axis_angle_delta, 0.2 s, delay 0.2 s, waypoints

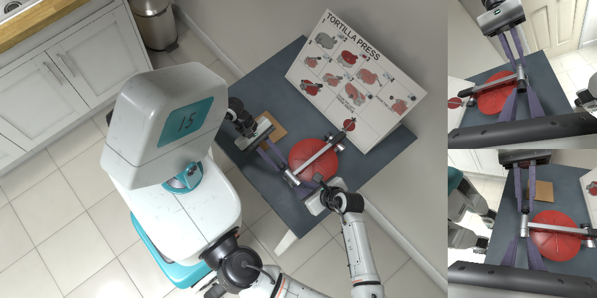R 383 -142 59, 0 53 -85, 100 1 1, 22. L 381 -37 56, 19 -76 -62, -96 -3 -26, 24. Base. Camera 17 -288 1241, 19 32 -93, 80 -60 -4

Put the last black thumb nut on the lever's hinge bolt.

right position: 0.0 0.1 0.0; rotation: 0.59 -0.28 0.76 0.1; gripper: 0.0
left position: -0.1 -0.8 0.0; gripper: 0.0
base: 0.0 0.0 0.0
